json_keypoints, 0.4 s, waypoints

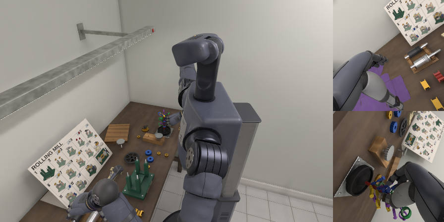R 168 -543 115, 51 -66 -56, 69 70 -20, 8, tips 15 31 125, 15 65 125, 7 45 66, -10 42 59, -21 41 53. L 455 239 289, 0 0 -100, -95 30 0, 96, tips 15 12 123, 21 -106 124, 4 -106 125, -13 -107 122, -28 -104 102. Base. Camera 190 622 981, -1 -84 -55, -100 0 1
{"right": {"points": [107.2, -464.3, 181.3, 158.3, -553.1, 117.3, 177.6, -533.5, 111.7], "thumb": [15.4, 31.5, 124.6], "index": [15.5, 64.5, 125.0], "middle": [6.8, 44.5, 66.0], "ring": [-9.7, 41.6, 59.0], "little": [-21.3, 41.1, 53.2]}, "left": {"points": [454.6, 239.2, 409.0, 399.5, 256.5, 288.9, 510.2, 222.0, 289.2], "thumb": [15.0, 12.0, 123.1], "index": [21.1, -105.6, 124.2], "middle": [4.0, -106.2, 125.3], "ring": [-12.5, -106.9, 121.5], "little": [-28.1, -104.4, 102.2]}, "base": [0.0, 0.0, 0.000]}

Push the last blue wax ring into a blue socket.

{"right": {"points": [112.3, -468.7, 174.8, 166.0, -554.8, 109.9, 179.8, -540.8, 105.9], "thumb": [15.3, 36.7, 123.1], "index": [16.1, 59.1, 123.7], "middle": [6.7, 44.5, 66.8], "ring": [-9.9, 40.9, 58.9], "little": [-21.0, 41.1, 53.1]}, "left": {"points": [454.7, 239.4, 409.0, 399.6, 256.6, 288.9, 510.3, 222.1, 289.1]}, "base": [-0.1, -0.1, 0.000]}
